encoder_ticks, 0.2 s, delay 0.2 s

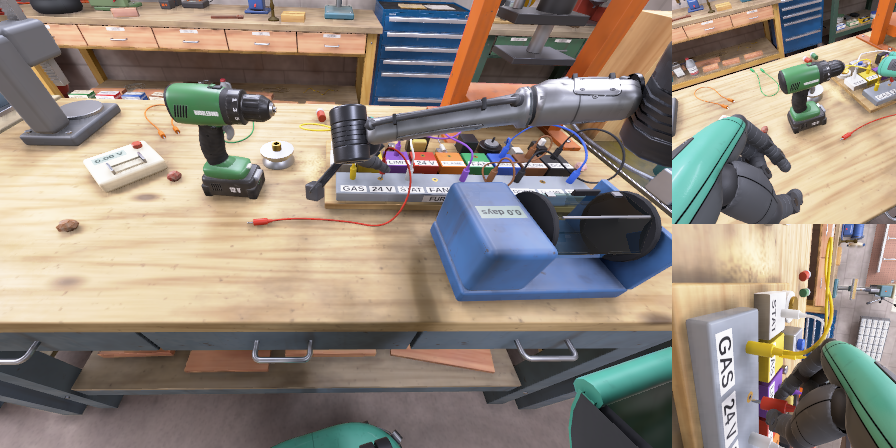R joints 113 41 -116 108 41 -88 46, 567 -239 82, 12 -74 -66, 98 18 -3, 3, tips 16 32 124, 16 57 126, 6 44 67, -10 42 59, -22 41 54. L joints 15 99 16 107 129 -71 12, 426 297 280, -16 -45 -88, -95 31 1, 10, tips 15 -29 124, 15 -65 126, 7 -43 74, -10 -40 66, -22 -39 59. Torso joints 248. Base. Head -14 40. Camera 134 -21 400, 66 -19 -73, -25 -97 3
3335,2512,733,3281,2517,1052,2573,3,16,32,124,16,57,126,6,44,67,-10,42,59,-22,41,54,2222,3179,2226,3260,3516,1243,2185,10,15,-29,124,15,-65,126,7,-43,74,-10,-40,66,-22,-39,59,248,0,0,2048,1885,2506

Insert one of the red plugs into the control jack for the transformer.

3334,2510,734,3279,2517,1052,2574,0,16,38,123,17,50,124,6,44,67,-10,42,59,-21,41,54,2222,3179,2225,3260,3516,1243,2185,10,15,-29,124,15,-64,126,7,-43,74,-10,-41,65,-21,-39,59,248,0,0,2048,1885,2506
